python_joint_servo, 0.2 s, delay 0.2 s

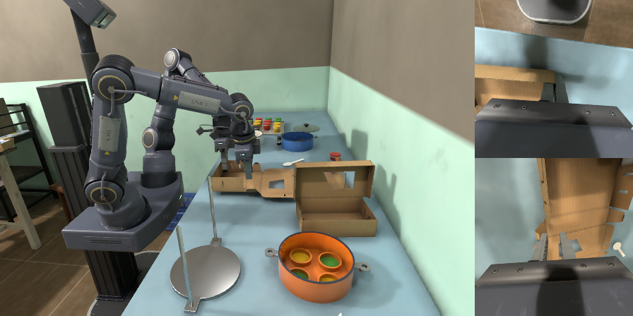R joints -18 26 -2 90 -9 64 20, 487 -100 85, 6 21 -98, 0 98 21, 21. L joints -22 21 5 112 -19 55 38, 374 76 29, 0 -8 -100, 1 100 -8, 2. Torso joints 352. Base. Camera 576 -883 457, -14 92 -38, 99 13 -6
right.servo_j([-0.309, 0.451, -0.035, 1.566, -0.152, 1.108, 0.342])
right.gripper.move(0.021)
left.servo_j([-0.378, 0.362, 0.089, 1.963, -0.332, 0.965, 0.665])
left.gripper.move(0.002)
torso.move(0.352)
base.move(0.000, 0.000, 0.000)

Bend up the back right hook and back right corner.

right.servo_j([-0.412, 0.288, -0.076, 1.826, -0.326, 0.823, 0.497])
left.servo_j([-0.437, 0.402, 0.074, 1.944, -0.397, 1.007, 0.748])
left.gripper.move(0.018)
